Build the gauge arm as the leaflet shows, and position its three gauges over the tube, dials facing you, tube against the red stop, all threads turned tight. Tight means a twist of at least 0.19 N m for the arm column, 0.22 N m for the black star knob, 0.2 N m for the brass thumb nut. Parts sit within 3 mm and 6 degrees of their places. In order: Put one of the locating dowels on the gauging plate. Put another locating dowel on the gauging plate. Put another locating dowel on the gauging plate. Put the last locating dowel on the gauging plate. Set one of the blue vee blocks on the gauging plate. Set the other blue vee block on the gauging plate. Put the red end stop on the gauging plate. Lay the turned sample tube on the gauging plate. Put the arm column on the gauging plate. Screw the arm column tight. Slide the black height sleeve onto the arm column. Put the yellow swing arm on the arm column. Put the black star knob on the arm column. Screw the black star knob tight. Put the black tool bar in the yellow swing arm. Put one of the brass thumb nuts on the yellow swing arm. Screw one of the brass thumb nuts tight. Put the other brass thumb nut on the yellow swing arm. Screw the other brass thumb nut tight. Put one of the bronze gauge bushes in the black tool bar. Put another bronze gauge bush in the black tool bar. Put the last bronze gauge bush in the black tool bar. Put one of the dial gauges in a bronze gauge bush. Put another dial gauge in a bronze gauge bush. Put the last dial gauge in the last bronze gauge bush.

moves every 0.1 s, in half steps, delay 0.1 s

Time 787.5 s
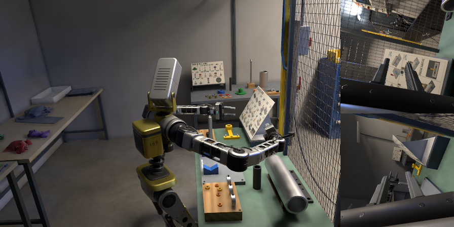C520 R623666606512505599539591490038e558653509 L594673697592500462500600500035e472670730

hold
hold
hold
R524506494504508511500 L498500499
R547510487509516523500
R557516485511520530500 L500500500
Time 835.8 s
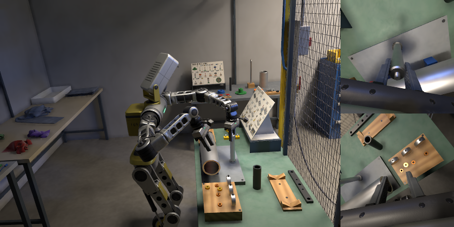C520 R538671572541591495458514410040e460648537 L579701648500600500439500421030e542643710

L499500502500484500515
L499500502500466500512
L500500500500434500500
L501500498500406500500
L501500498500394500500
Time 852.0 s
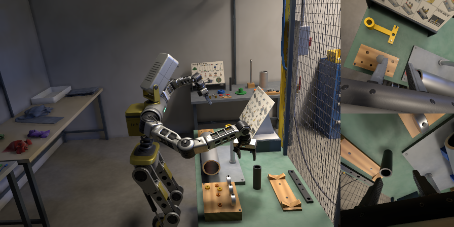C520 R588697582518594528413502550068e507662560 L558670741541591495510490401042e489643793

R558534509512534492500 L500500500
R558542509512530492500
R540544505509522492500
R520536501505514494500
R506520499
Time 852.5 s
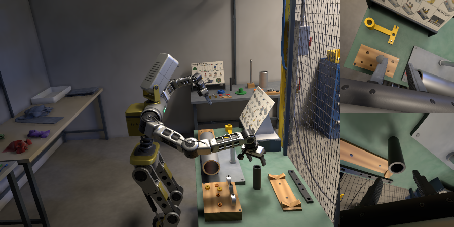C520 R602707585532589531431500572068e512666567 L558670741541591495511490401042e489643793

hold
R500500500
hold
hold
R499492502
R496486505
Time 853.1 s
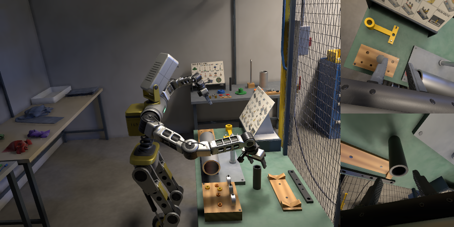C520 R602710585535589531433500574068e511668567 L558670741541591495511490401042e489643793

R496496505
R496514505
R497534503
R499542502
R502536501
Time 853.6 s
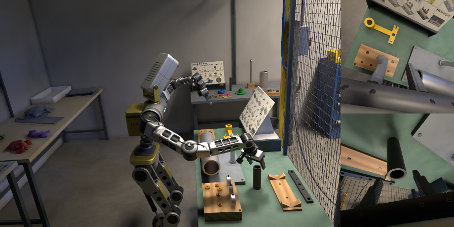C520 R601713586534589531433500574068e510669566 L558670741541591495511490401042e489643793

R500522500
R500510500
hold
R500500500
hold
R500500500500502500462
hold
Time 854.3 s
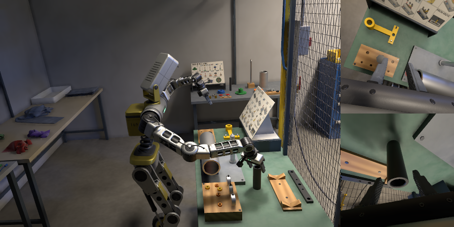C520 R601717586535589531433500574068e510671567 L558670741541591495511490401042e489643793

hold
hold
R500498500
R500484500500498500500
R499464504
R496434517501494498500
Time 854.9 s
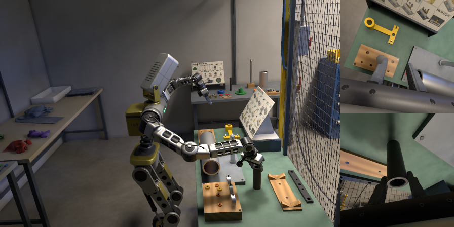C520 R601716586534589531433500574043e510671567 L558670741541591495511490401042e489643793

R488414529501490498500
R487404541501488498500
R483404548500486500500
R482406553500482500500
R482408556500478500500
